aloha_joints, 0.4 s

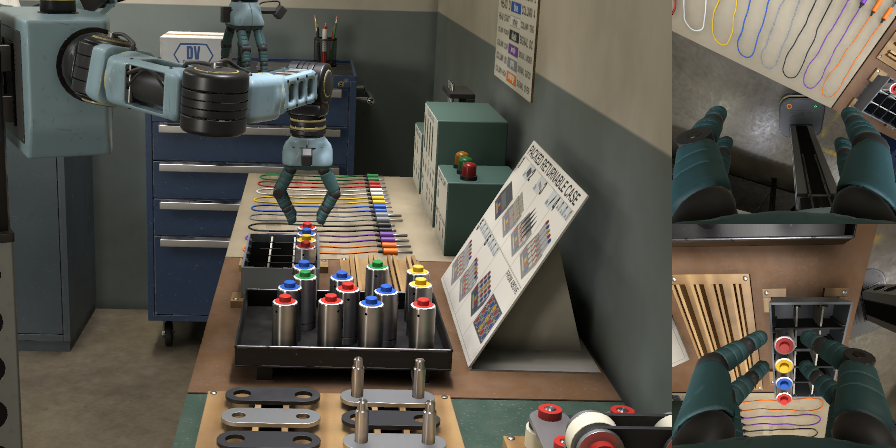R joints 79 78 -81 124 -94 89 71, 391 -302 151, 1 0 -100, -90 43 -1, 32, tips 19 -24 131, 19 24 131, -19 25 131, -19 -25 131. L joints 124 41 -104 96 -64 97 -37, 465 174 337, 0 0 -100, 0 -100 0, 112, tips 19 66 131, 19 -66 131, -19 -66 131, -19 66 131. Torso joints 701. Base. Camera -364 -1911 603, 43 86 -26, 90 -44 3
[2.167, 0.723, -1.813, 1.667, -1.117, 1.692, -0.652, 1.00, 0.019, 0.066, 0.131, 0.019, -0.066, 0.131, -0.019, -0.066, 0.131, -0.019, 0.066, 0.131, 1.372, 1.370, -1.418, 2.163, -1.634, 1.549, 1.231, 0.29, 0.019, -0.024, 0.131, 0.019, 0.024, 0.131, -0.019, 0.025, 0.131, -0.019, -0.025, 0.131, 0.701, 0.000, 0.000, 0.000]

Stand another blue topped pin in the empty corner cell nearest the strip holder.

[2.166, 0.722, -1.814, 1.665, -1.118, 1.691, -0.654, 1.00, 0.019, 0.066, 0.131, 0.019, -0.066, 0.131, -0.019, -0.066, 0.131, -0.019, 0.066, 0.131, 1.326, 1.764, -1.428, 2.176, -1.588, 1.462, 0.858, 0.29, 0.019, -0.024, 0.132, 0.019, 0.024, 0.131, -0.019, 0.024, 0.131, -0.019, -0.024, 0.131, 0.702, 0.000, 0.000, 0.000]
